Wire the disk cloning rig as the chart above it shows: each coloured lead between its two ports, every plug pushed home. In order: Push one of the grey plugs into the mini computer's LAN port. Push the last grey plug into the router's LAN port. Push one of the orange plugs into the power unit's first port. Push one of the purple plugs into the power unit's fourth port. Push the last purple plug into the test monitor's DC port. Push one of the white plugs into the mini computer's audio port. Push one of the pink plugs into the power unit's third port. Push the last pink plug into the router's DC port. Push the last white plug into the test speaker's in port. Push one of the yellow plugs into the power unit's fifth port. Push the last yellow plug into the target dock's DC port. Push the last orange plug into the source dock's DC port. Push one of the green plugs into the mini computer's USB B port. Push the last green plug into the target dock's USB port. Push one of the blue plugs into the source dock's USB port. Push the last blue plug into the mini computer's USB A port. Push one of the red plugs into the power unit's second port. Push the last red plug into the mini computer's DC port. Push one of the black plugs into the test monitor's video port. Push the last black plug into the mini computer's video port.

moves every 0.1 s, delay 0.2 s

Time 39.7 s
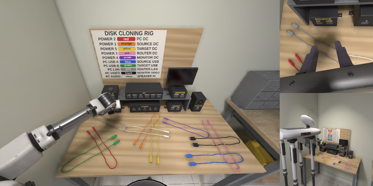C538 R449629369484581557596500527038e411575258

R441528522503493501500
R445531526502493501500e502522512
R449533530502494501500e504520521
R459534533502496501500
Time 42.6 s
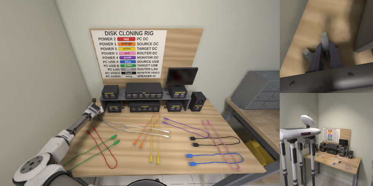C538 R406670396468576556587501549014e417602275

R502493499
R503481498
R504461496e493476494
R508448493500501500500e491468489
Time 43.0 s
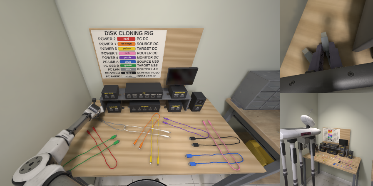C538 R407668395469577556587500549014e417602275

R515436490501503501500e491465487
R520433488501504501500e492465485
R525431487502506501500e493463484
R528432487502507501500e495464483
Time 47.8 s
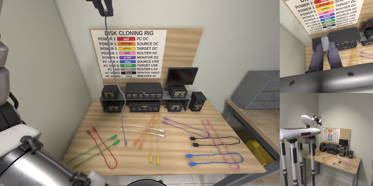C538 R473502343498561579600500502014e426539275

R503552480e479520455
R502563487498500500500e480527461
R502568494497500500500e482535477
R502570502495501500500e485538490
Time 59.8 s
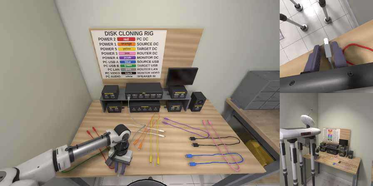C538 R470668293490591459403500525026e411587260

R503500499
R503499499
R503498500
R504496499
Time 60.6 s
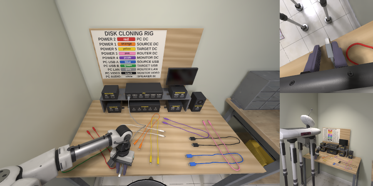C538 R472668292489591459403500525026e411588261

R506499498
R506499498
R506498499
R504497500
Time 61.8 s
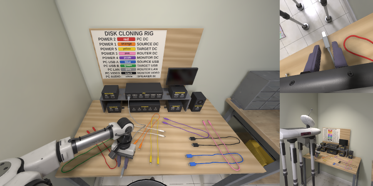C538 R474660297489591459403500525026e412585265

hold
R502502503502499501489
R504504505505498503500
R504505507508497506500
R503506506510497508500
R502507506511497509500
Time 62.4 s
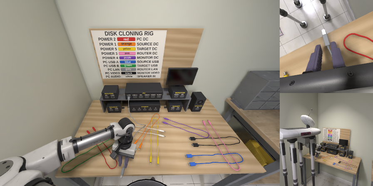C538 R475660298488592462403497523021e412585266

R502507505511498508500
R501508504510498508500
R500509502509498508500
R498511501506499505500
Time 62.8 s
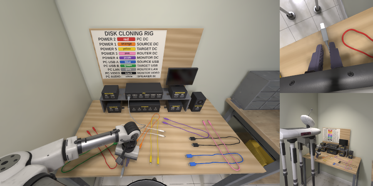C538 R476663300479594475403483518015e413585269

R497513500503500503500
R496513500501500501500
R497511500
R498507500
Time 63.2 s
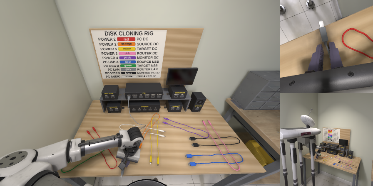C538 R475668301472594483405474515015e414586271

R499503499
R499503499500500500485
hold
hold
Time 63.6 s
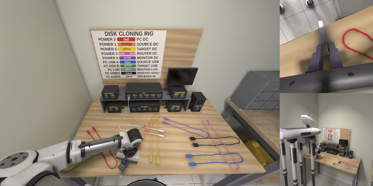C538 R474670301472595484404474515015e414587271

hold
hold
hold
hold
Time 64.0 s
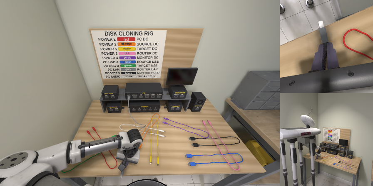C538 R474670301472595484404474515006e414587271

hold
R499496502500499499500
R500490504499499497500
R501487506499498492500
R502490507498497487500
R502493507498495483500
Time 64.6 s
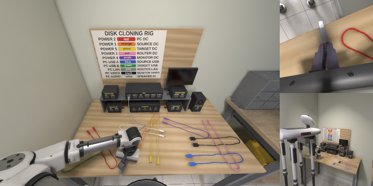C538 R475667302475595483404477514006e413586270

R502495507498495481500
R502496508499494480500
R502497508499494480500
R502498508500494481500
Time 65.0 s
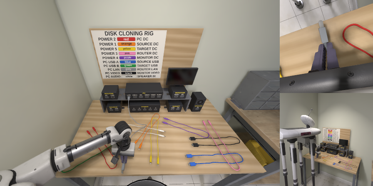C538 R475665304499598479400501508006e411588258

R502499508500495481500
R502499508500495480500e502519475
R502499508501494480500
R502500508501494480500
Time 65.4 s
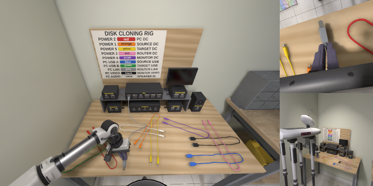C538 R476664307523595479403524501006e410595246

R502500508501494480500
R502501508501495481500
R502501508502495481500
R502502508503494481500e511526484
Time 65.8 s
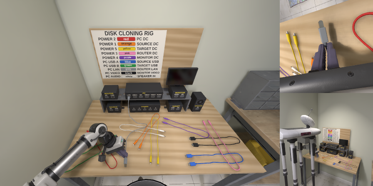C538 R477664311553583483415553493006e412604237

R501502508503494481500e512526485
R501503508503495482500e512526489
R502504509503496484500e512525494
R503507510502497489500
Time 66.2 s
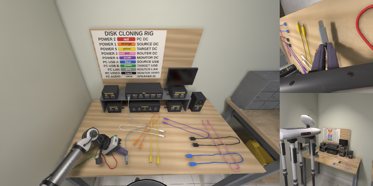C538 R478665314574566491433573489006e417615231

R504508511501498495500
R503506508
hold
R500500500500500500500
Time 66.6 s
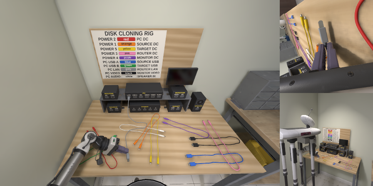C538 R480668318583556495444582489006e420623231

hold
R500500500
hold
hold
R500500500500500500510
R500500500500500500507
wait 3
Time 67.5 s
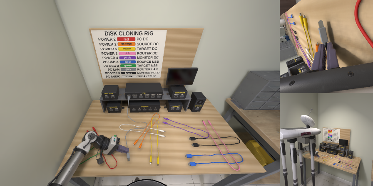C538 R480668318583556495444582489006e421623231

hold
R499499500
R496497499
R492494498
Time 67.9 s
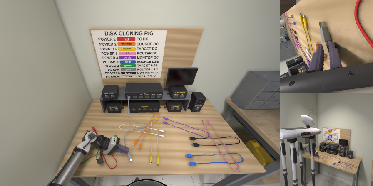C538 R480668318583556495444582489013e421623231

R492492496500501501500
R493491496499501503514
R496493497497502508500
R498494498495502512500
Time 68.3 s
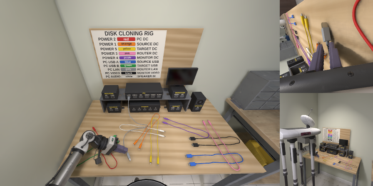C538 R477666317582556495443582489013e420622231

R500496498494503515500e486472516
R501496497494503517500e486469519
R501496497493503518500e487468522
R501496498493502517500e490471524
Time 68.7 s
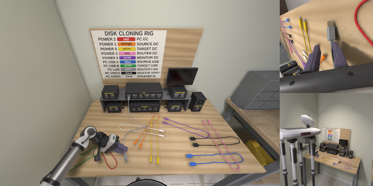C538 R476663316573567489432572486027e416614234

R502497498493502517500
R503497498492502517500
R503497498492502517500
R503497498492502517500
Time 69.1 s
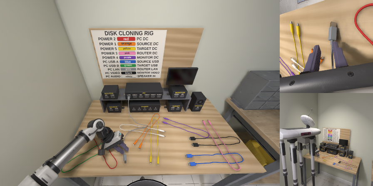C538 R476661315554582480416552483027e412602243

R504497498492502517500
R504498499492501517500
R505499499492501517500
R505499499493501516500e508478539
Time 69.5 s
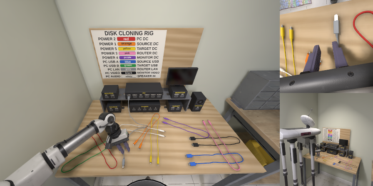C538 R477660315533589469406528481027e411592257

R506498500494501513500e508484533
R505499500496500509500e508489525
R504500500498500505500e504495513
Re501499504
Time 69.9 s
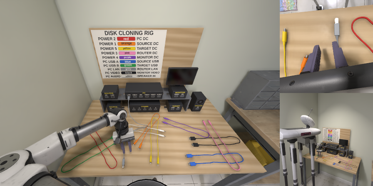C538 R479659315512591460402505481027e414584271

hold
hold
R499499500499500500500
R496499496497502499500
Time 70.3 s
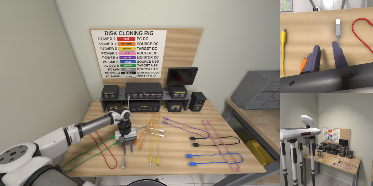C538 R480659315508591459402500481027e415584275

R492499492495505499500
R489499488492509499500
R487499486490512499500
R488500487491511499500
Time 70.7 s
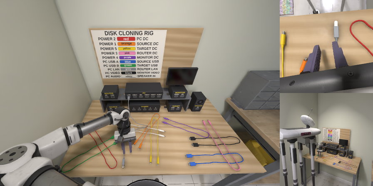C538 R479659313508589455401500484027e415584274

R489501489493507499500
hold
R498500497499501500500
hold
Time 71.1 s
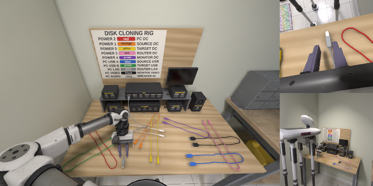C538 R474659309502584445400500496027e415584275

R500500500
hold
R500504497500501501500e500497501
R500511490500502501500
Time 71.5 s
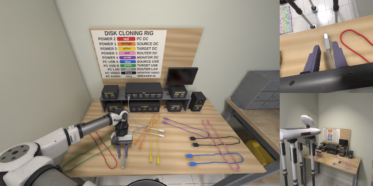C538 R473659307502583444400501498027e415584275

R499519486500503500500
R499525489500503500500
R500525494
R501520498
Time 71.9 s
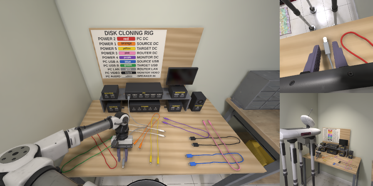C538 R473662304500583444400500500027e415585274

R500512499
R500507500
R500507500500500499473
hold
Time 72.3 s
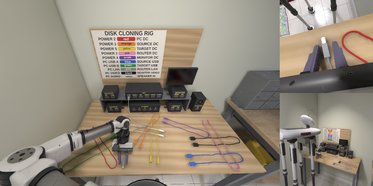C538 R473669303498583444400499502027e415589275

R500507500501500499500
hold
hold
hold
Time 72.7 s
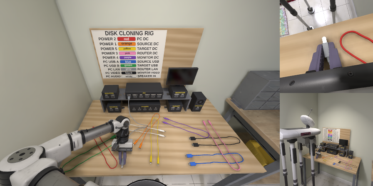C538 R472669303497582443400499502012e415589275

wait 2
R502503500501500499510
R500500500501500499509
hold
R500499500
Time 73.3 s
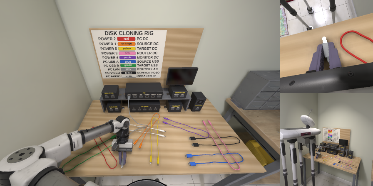C538 R472669303497583444400499503014e415589275

R500499503
R500500506e501497504
R500501506
R500502504
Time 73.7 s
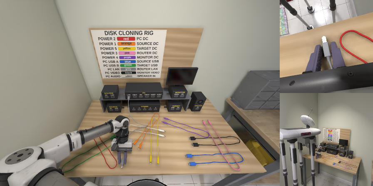C538 R472669304498583444400499503021e415588274

hold
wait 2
R500501501500500499479
hold
hold
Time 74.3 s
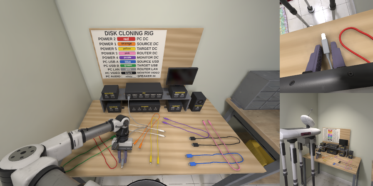C538 R472669305498583444400499503021e415588276

hold
hold
hold
hold
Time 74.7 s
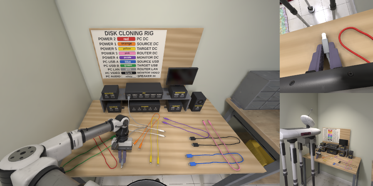C538 R472669305499583444400500502013e415588276

hold
R500493501
R500483504500499500500
R499473510500495500500
R498469515500489500500
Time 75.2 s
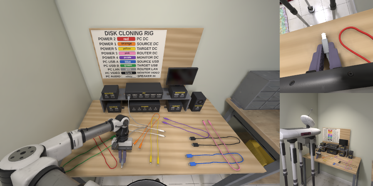C538 R472669305499583444400500502012e415588276

R496469518500479500500e496485491
R496471519499470500500e494488484
R495475518499465500500
R496479518500463499500
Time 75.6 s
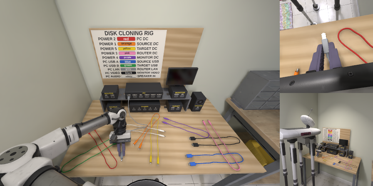C538 R471657310507583445401500487012e414583274

R495482517500462500500
R495483517500462500500
R494484517499462499500
R494484517500462499500
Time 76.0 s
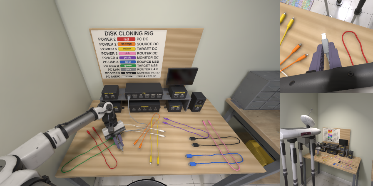C538 R470650317530583453415500447012e412582264

R494485518500462500500e497481470
R494485518500462500500e499477473
R493486518500462499500e500483473
R493486519500462499500e500489471
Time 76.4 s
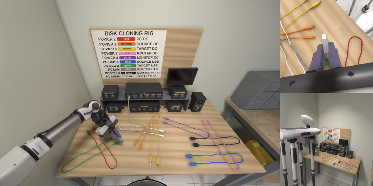C538 R468642325551583478460500408012e410579252

R492487519500462499500e502486475
R492488520500462500500e503482477
R492489520500462500500e504478479
R493489520500462500500e506470485
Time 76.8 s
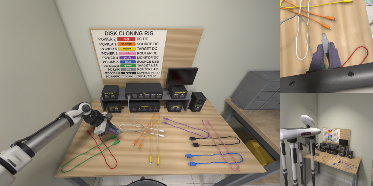C538 R465637332556583507512500401012e410573242

R493490520500462499500e509463493
R492490520500462499500e510463498
R492491520500462499500e508471501
R492491520499463499500e505482505
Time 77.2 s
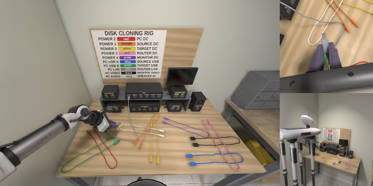C538 R462632340544583534561500421012e412561236

R493492520498466496500e500498509
R492493520497469492500e496510509
R492494518496473485500e495515507
R492494517495478479500e494519504
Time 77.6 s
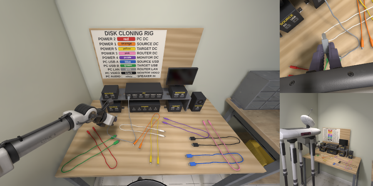C538 R458629349524583551592498460012e414553237

R493495515496484476500e493527500
R493496515498488475500e492537497
R493496515499491474500e493544497
R493496515500493473500
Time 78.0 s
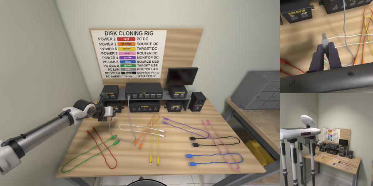C538 R456627355528580554596473491012e412561239

R493496515500495473500
R493497515501497473500
R493497516501499473500e503555508
R493498515501500473500e506551512
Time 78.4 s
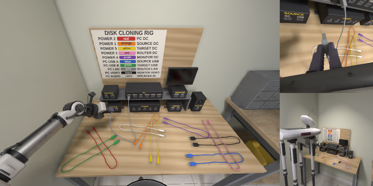C538 R453625361549566557580440501012e410580238

R493498515501500473500e508547514
R494499515501500473500e510545516
R493499516501500473500
R493499516502500473500e517546520
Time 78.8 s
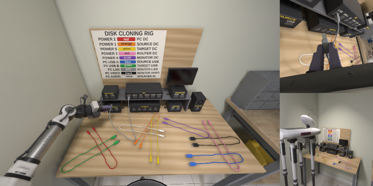C538 R451625367569543558552415501012e412602243

R493500517502500474500e522550523
R494501518501500477500e525548526
R494503521500500483500e523536528
R494505523500500489500e518522529
